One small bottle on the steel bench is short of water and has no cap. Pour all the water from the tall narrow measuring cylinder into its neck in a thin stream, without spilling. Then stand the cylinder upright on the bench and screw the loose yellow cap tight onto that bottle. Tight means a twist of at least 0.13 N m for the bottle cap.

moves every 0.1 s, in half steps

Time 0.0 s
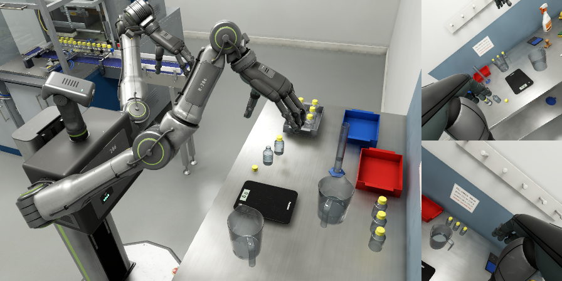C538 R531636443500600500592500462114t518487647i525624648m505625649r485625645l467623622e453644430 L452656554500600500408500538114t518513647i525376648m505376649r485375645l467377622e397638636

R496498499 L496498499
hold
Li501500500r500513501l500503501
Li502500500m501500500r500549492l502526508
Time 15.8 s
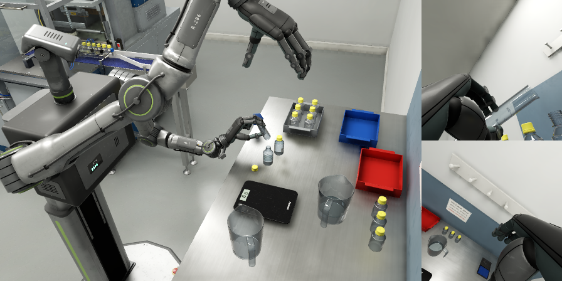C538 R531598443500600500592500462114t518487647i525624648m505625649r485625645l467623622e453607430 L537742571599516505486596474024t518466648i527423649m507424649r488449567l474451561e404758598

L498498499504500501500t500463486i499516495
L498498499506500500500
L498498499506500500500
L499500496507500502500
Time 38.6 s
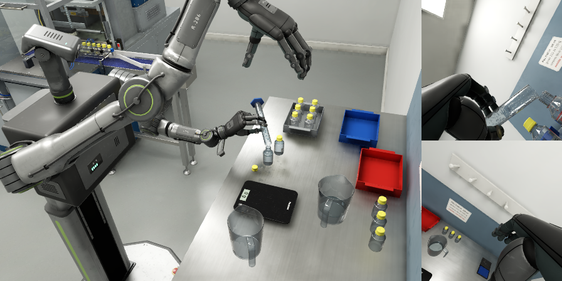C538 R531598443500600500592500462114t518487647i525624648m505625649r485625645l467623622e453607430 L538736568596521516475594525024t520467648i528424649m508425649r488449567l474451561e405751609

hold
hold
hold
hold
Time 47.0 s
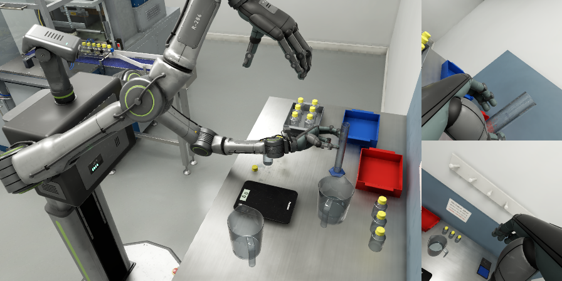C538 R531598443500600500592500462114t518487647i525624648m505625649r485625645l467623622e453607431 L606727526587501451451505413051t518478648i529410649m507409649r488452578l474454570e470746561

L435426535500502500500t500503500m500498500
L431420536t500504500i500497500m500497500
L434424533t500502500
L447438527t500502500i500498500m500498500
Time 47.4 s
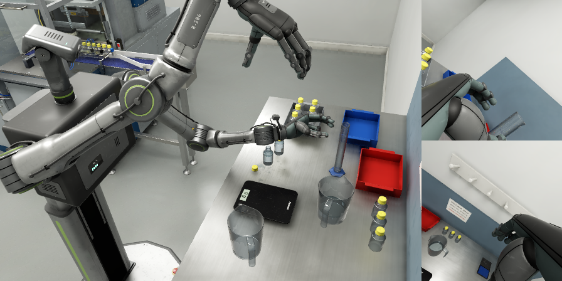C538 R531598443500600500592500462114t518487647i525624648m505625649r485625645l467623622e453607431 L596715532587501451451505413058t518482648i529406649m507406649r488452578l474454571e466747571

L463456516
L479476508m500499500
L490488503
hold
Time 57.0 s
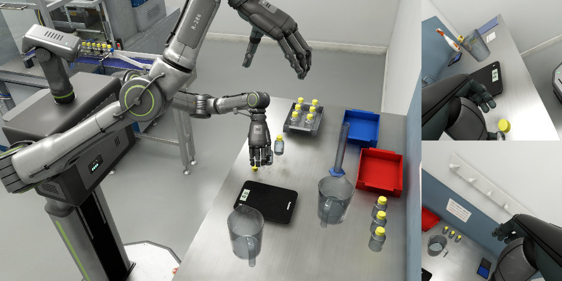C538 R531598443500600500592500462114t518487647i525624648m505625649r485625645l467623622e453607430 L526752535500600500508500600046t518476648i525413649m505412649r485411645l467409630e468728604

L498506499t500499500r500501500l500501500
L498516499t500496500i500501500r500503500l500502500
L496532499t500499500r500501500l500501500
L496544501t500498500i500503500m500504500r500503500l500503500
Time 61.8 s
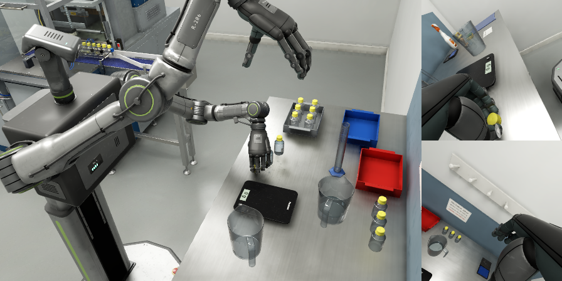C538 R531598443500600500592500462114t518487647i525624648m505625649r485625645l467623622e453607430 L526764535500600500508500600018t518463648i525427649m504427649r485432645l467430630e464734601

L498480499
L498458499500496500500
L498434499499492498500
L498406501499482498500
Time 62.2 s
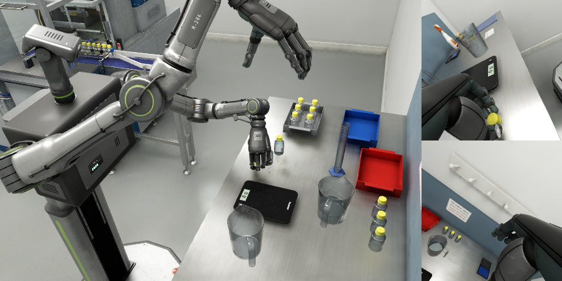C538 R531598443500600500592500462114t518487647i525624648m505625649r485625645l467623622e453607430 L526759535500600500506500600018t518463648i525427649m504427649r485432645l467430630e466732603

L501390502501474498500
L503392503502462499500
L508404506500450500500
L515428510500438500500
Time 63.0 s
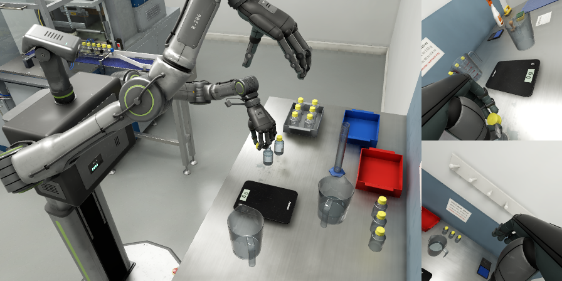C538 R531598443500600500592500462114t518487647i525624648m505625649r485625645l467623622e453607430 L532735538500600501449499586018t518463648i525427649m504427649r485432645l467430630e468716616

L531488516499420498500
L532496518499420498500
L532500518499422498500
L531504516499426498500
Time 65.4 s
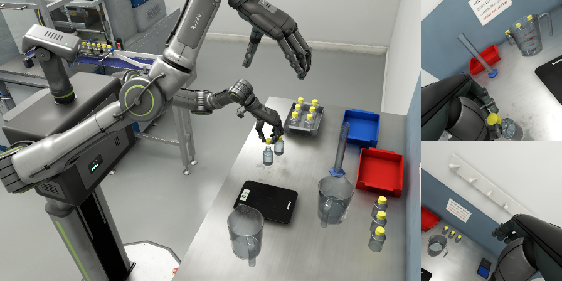C538 R531598443500600500592500462114t518487647i525624648m505625649r485625645l467623622e453607430 L542735543500600501402500522018t518463648i525427649m504427649r485432645l467430630e470724607

hold
hold
hold
hold
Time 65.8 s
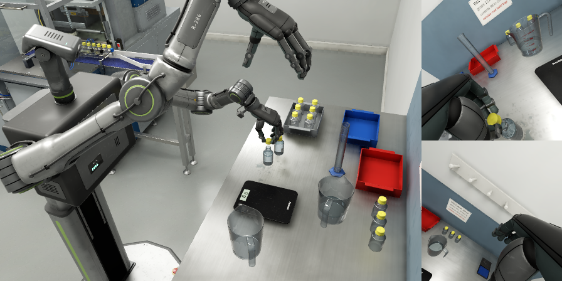C538 R531598443500600500592500462114t518487647i525624648m505625649r485625645l467623622e453607430 L542735543500600501402500522018t518463648i525427649m504427649r485432645l467430630e470724607

hold
hold
hold
hold
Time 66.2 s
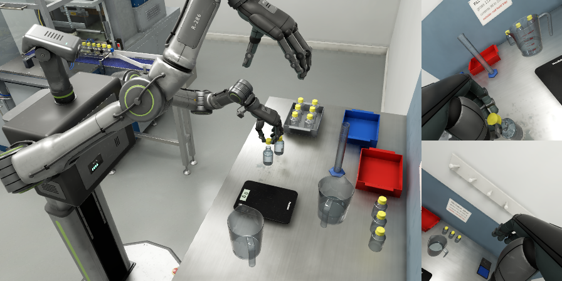C538 R531598443500600500592500462114t518487647i525624648m505625649r485625645l467623622e453607430 L542735543500600501402500522018t518463648i525427649m504427649r485432645l467430630e470724607

hold
hold
hold
hold
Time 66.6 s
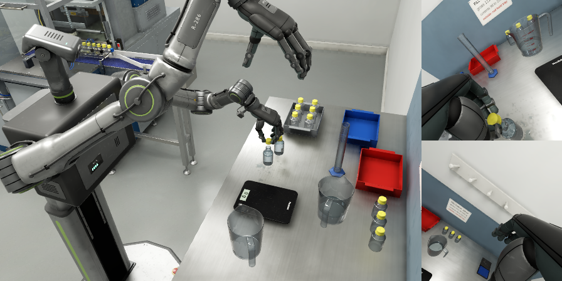C538 R531598443500600500592500462114t518487647i525624648m505625649r485625645l467623622e453607430 L542735543500600501402500522018t518463648i525427649m504427649r485432645l467430630e470724607

hold
hold
hold
hold
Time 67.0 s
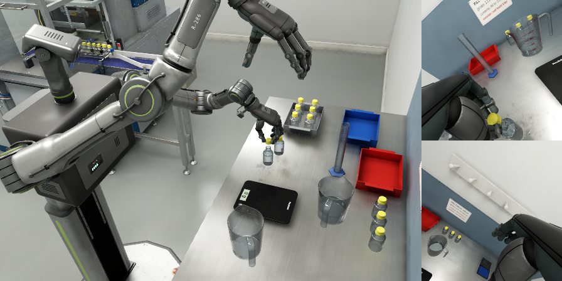C538 R531598443500600500592500462114t518487647i525624648m505625649r485625645l467623622e453607430 L542735543500600501402500522018t518463648i525427649m504427649r485432645l467430630e470724607

hold
hold
hold
hold
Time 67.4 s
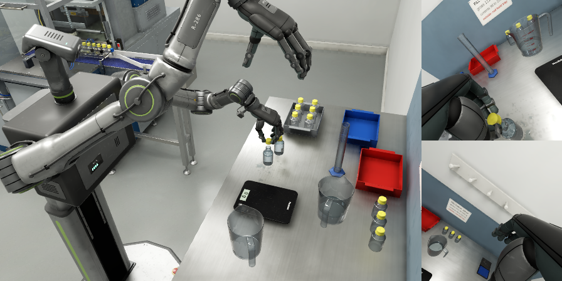C538 R531598443500600500592500462114t518487647i525624648m505625649r485625645l467623622e453607430 L542735543500600501402500522018t518463648i525427649m504427649r485432645l467430630e470724607

hold
hold
L498498499
L498502499
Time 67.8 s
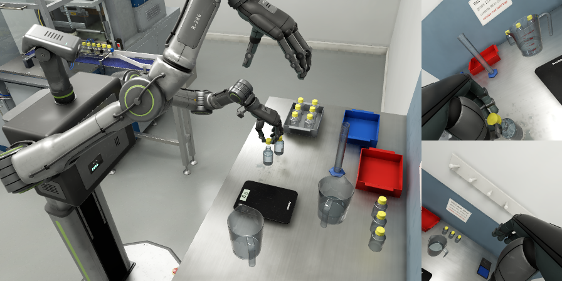C538 R531598443500600500592500462114t518487647i525624648m505625649r485625645l467623622e453607430 L542735543500600501402500522018t518463648i525427649m504427649r485432645l467430630e470724607

L498508499
L496512499
L496512499
L496512501
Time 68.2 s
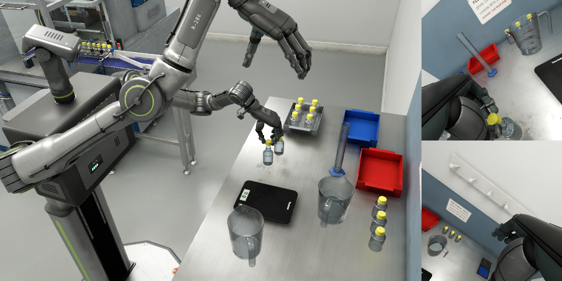C538 R531598443500600500592500462114t518487647i525624648m505625649r485625645l467623622e453607430 L542737543500600501402500522018t518463648i525427649m504427649r485432645l467430630e469726606

L498510501
L498512501t501490498m501504499
L498512499
L498512499
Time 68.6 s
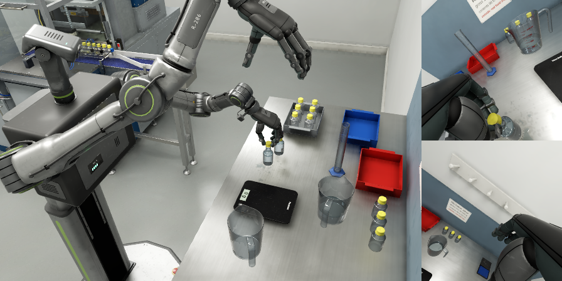C538 R531598443500600500592500462114t518487647i525624648m505625649r485625645l467623622e453607430 L542740544500600500402500522018t518463648i525427649m505427649r485432645l467430630e468727606

L498512499
L498512499
L496512499
L496512499
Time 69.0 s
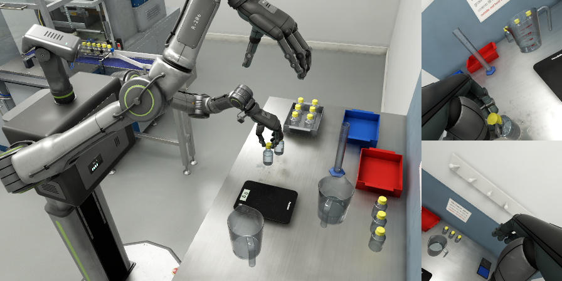C538 R531598443500600500592500462114t518487647i525624648m505625649r485625645l467623622e453607430 L542742543500600501402500522018t518463648i525427649m505427649r485432645l467430630e467729605

L498496499
hold
hold
hold
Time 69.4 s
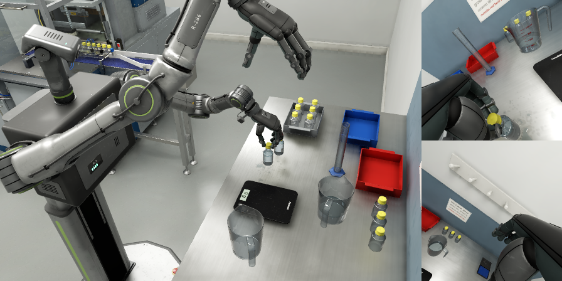C538 R531598443500600500592500462114t518487647i525624648m505625649r485625645l467623622e453607430 L542742543500600501402500522018t518463648i525427649m505427649r485432645l467430630e467729605

hold
hold
hold
hold
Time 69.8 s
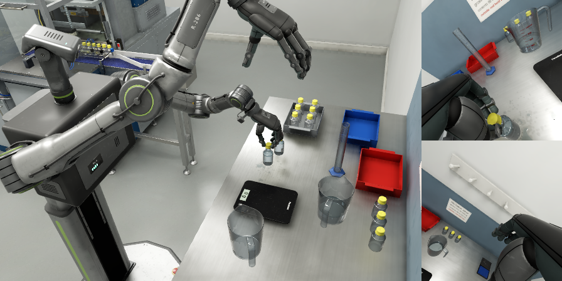C538 R531598443500600500592500462114t518487647i525624648m505625649r485625645l467623622e453607430 L542741543500600501402500522018t518463648i525427649m505427649r485432645l467430630e467729605

hold
hold
hold
hold
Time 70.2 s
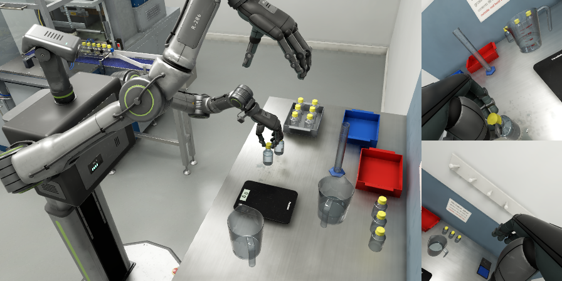C538 R531598443500600500592500462114t518487647i525624648m505625649r485625645l467623622e453607430 L542741543500600501402500522018t518463648i525427649m505427649r485432645l467430630e467729605

hold
hold
hold
hold
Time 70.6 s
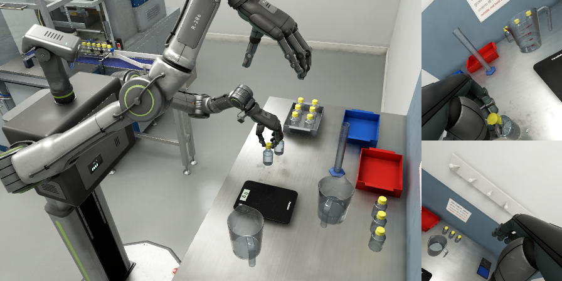C538 R531598443500600500592500462114t518487647i525624648m505625649r485625645l467623622e453607430 L542741543500600501402500522018t518463648i525427649m505427649r485432645l467430630e467729605

hold
hold
hold
hold
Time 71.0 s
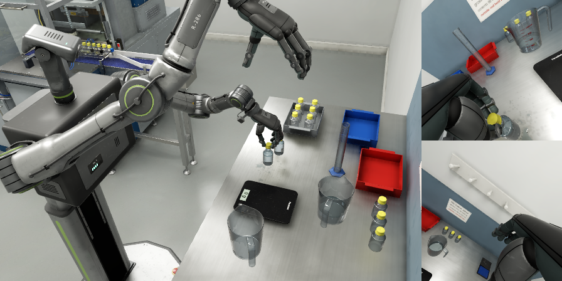C538 R531598443500600500592500462114t518487647i525624648m505625649r485625645l467623622e453607430 L542741543500600501402500522018t518463648i525427649m505427649r485432645l467430630e467729605

hold
Lt502490497
hold
hold
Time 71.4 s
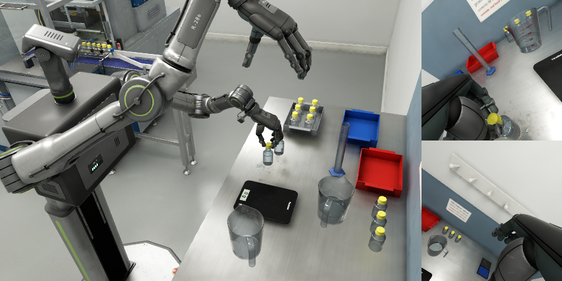C538 R531598443500600500592500462114t518487647i525624648m505625649r485625645l467623622e453607430 L542741543500600501402500522018t518463648i525427649m505427649r485432645l467430630e467729605

hold
hold
hold
hold
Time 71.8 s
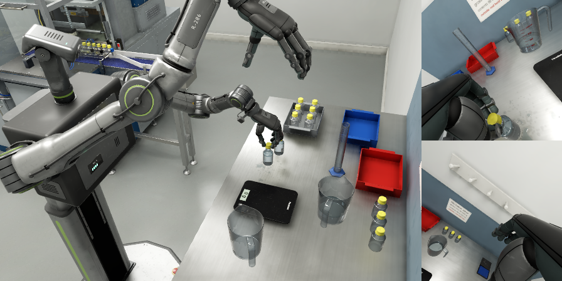C538 R531598443500600500592500462114t518487647i525624648m505625649r485625645l467623622e453607430 L542741543500600501402500522018t519463648i525427649m505427649r485432645l467430630e467729605

hold
hold
hold
hold
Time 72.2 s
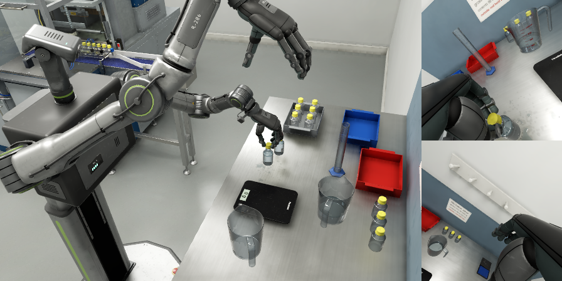C538 R531598443500600500592500462114t518487647i525624648m505625649r485625645l467623622e453607430 L542741543500600501402500522018t519463648i525427649m505427649r485432645l467430630e467729605

hold
hold
hold
hold
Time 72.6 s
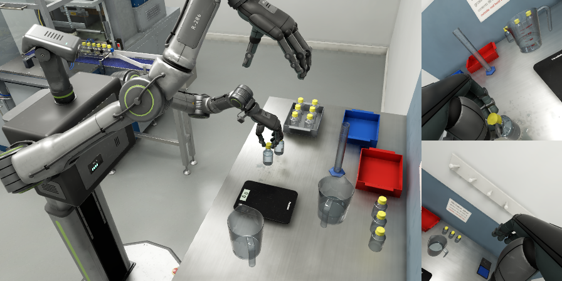C538 R531598443500600500592500462114t518487647i525624648m505625649r485625645l467623622e453607430 L542741543500600501402500522018t519463648i525427649m505427649r485432645l467430630e467729605

hold
hold
hold
hold
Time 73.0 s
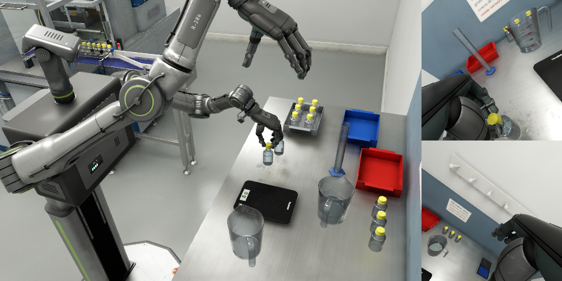C538 R531598443500600500592500462114t518487647i525624648m505625649r485625645l467623622e453607430 L542741543500600501402500522018t519463648i525427649m505427649r485432645l467430630e467729605

hold
hold
hold
hold
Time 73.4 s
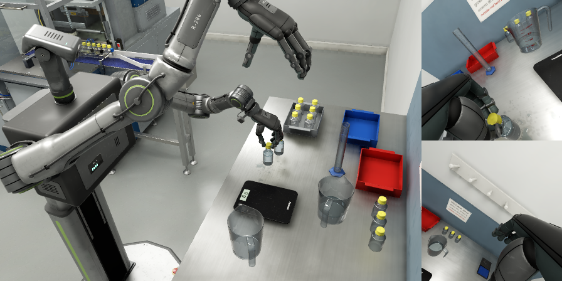C538 R531598443500600500592500462114t518487647i525624648m505625649r485625645l467623622e453607430 L542741543500600501402500522018t519463648i525427649m505427649r485432645l467430630e467729605

hold
hold
hold
hold
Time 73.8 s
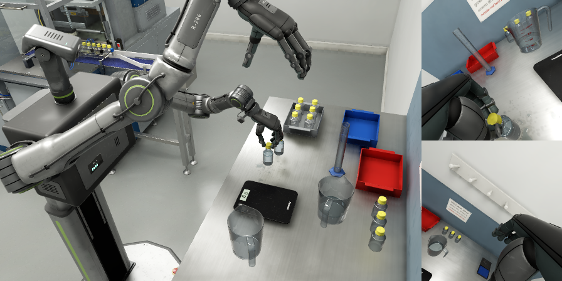C538 R531598443500600500592500462114t518487647i525624648m505625649r485625645l467623622e453607430 L542741543500600501402500522018t519463648i525427649m505427649r485432645l467430630e467729605

hold
hold
Lm500505498
hold
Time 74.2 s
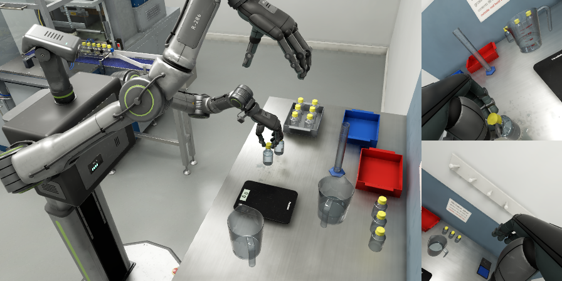C538 R531598443500600500592500462114t518487647i525624648m505625649r485625645l467623622e453607430 L542741543500600501402500522018t519463648i525427649m505427649r485432645l467430630e467729605

hold
hold
hold
hold
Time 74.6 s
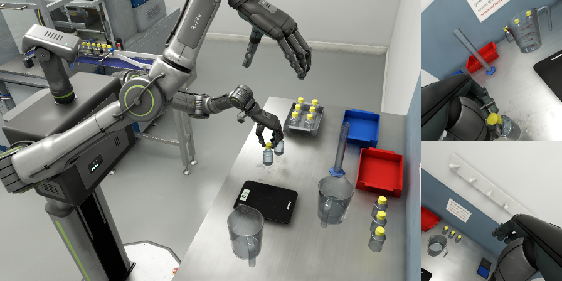C538 R531598443500600500592500462114t518487647i525624648m505625649r485625645l467623622e453607430 L542741543500600501402500522018t519463648i525427649m505428649r485432645l467430630e467729605

hold
hold
hold
hold
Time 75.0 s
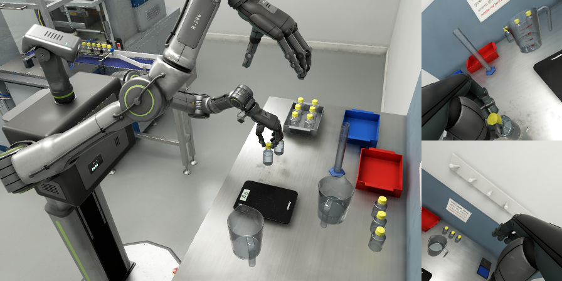C538 R531598443500600500592500462114t518487647i525624648m505625649r485625645l467623622e453607430 L542741543500600501402500522018t519463648i525427649m505428649r485432645l467430630e467729605

hold
hold
hold
hold
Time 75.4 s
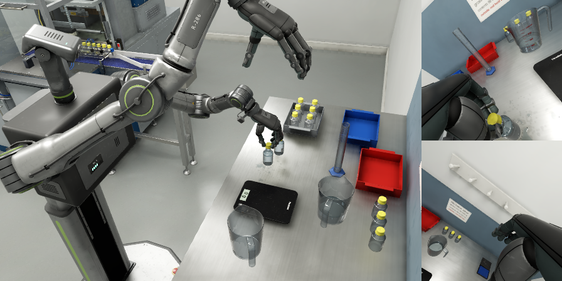C538 R531598443500600500592500462114t518487647i525624648m505625649r485625645l467623622e453607430 L542741543500600501402500522018t519463648i525427649m505428649r485432645l467430630e467729605

hold
hold
hold
hold
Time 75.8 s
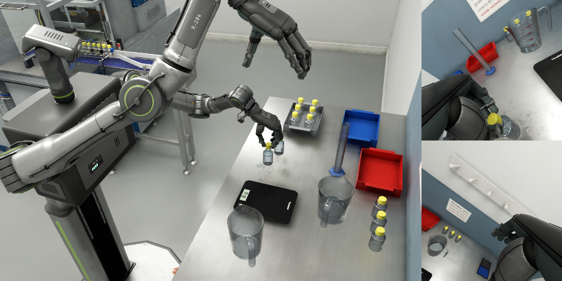C538 R531598443500600500592500462114t518487647i525624648m505625649r485625645l467623622e453607430 L542741543500600501402500522018t519463648i525427649m505428649r485432645l467430630e467729605

Lt500490497i499506498
hold
hold
hold
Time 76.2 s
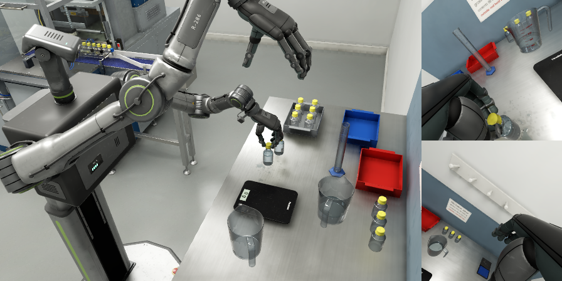C538 R531598443500600500592500462114t518487647i525624648m505625649r485625645l467623622e453607430 L542741543500600501402500522018t518463648i524427649m505428649r485432645l467430630e467729605

hold
L496494501498500499500
L498494501
hold
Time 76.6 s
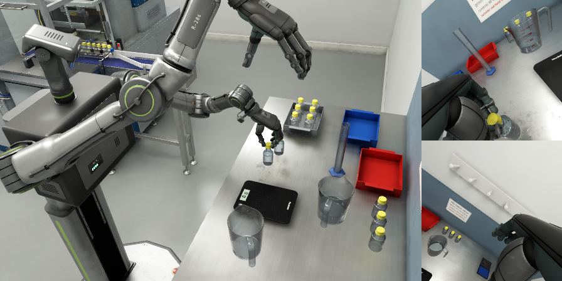C538 R531598443500600500592500462114t518487647i525624648m505625649r485625645l467623622e453607430 L542741544500600500402500522018t518463648i524427649m505428649r485432645l467430630e467728606

hold
L498502499
L498506499
L498508499
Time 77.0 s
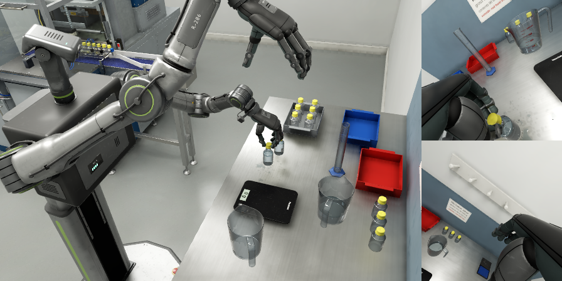C538 R531598443500600500592500462114t518487647i525624648m505625649r485625645l467623622e453607430 L542742543501600499402501522018t518463648i524427649m505428649r485432645l467430630e466728606

L498508501
L498512501
L498498499
hold
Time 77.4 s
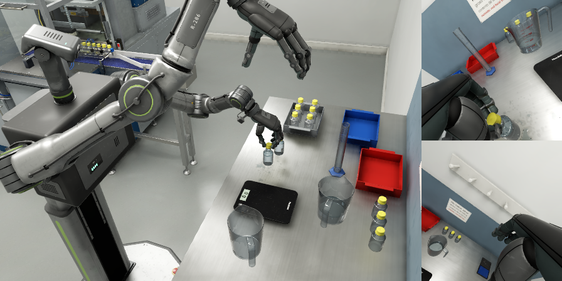C538 R531598443500600500592500462114t518487647i525624648m505625649r485625645l467623622e453607430 L542742544501600499402501522018t518463647i524427649m505428649r485432645l467430630e466729606

hold
hold
hold
hold
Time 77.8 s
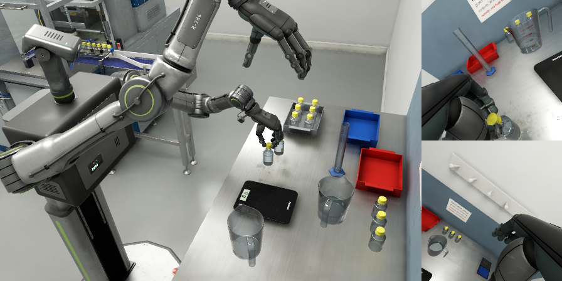C538 R531598443500600500592500462114t518487647i525624648m505625649r485625645l467623622e453607430 L543742543500600499402501522018t518463647i524427649m505428649r485432645l467430630e466728606

hold
hold
hold
hold
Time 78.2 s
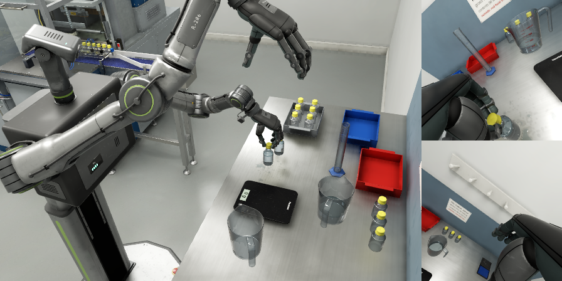C538 R531598443500600500592500462114t518487647i525624648m505625649r485625645l467623622e453607430 L542742543500600499402501522018t518463647i524427649m505428649r485432645l467430630e466729606

hold
hold
hold
hold
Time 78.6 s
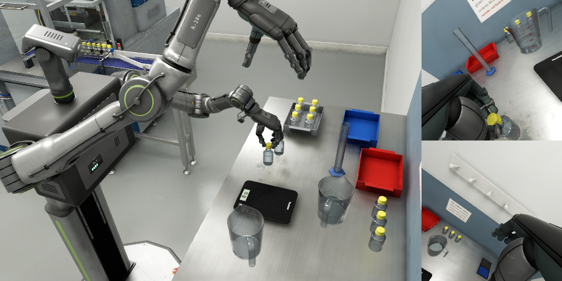C538 R531598443500600500592500462114t518487647i525624648m505625649r485625645l467623622e453607430 L542742543500600499402501522018t518463647i524427649m505428649r485432645l467430630e466729606

hold
hold
hold
hold
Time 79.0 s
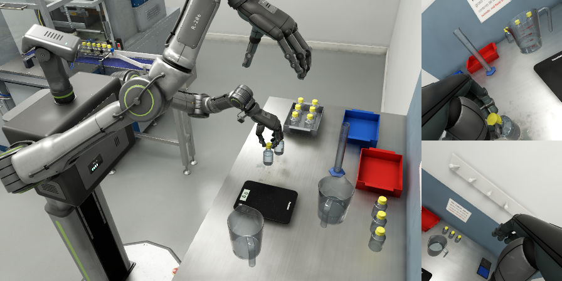C538 R531598443500600500592500462114t518487647i525624648m505625649r485625645l467623622e453607430 L542742543500600499402501522018t518463647i524427649m505428649r485432645l467430630e466729606

hold
hold
hold
Lt500490498i500506499
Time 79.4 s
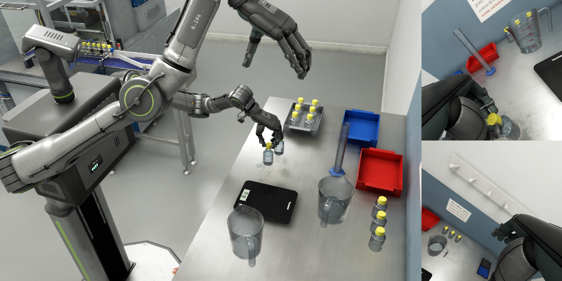C538 R531598443500600500592500462114t518487647i525624648m505625649r485625645l467623622e453607430 L542742543500600499402501522018t518463647i524427649m505428649r485432645l467430630e466729606

hold
hold
hold
hold
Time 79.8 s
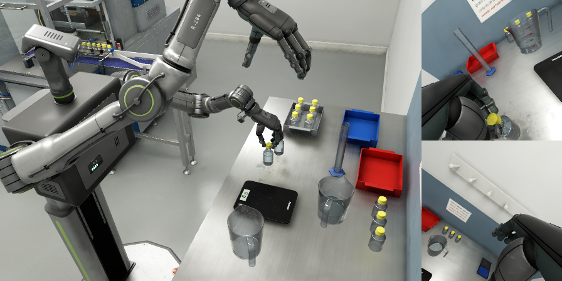C538 R531598443500600500592500462114t518487647i525624648m505625649r485625645l467623622e453607430 L542742543500600499402501522018t518463648i525427649m505428649r485432645l467430630e466728606

hold
hold
hold
hold
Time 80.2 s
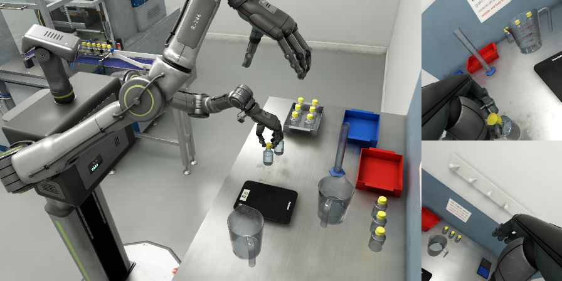C538 R531598443500600500592500462114t518487647i525624648m505625649r485625645l467623622e453607430 L542742543500600499402501522018t518463648i525427649m505428649r485432645l467430630e466728606

hold
hold
Lt500486496i500508497m500506497
Lt501482495i499510497m500507497
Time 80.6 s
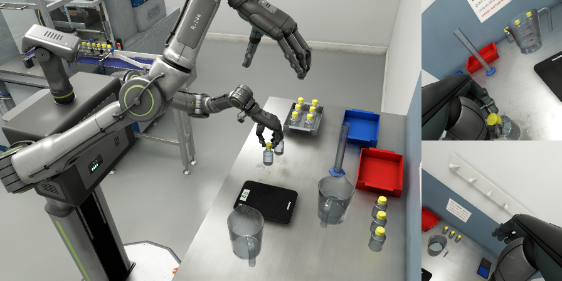C538 R531598443500600500592500462114t518487647i525624648m505625649r485625645l467623622e453607430 L542742543500600499402501522018t518463648i525427649m505428649r485432645l467430630e466728606

hold
L496498499m501507497r500501500l500501500
hold
L498496501
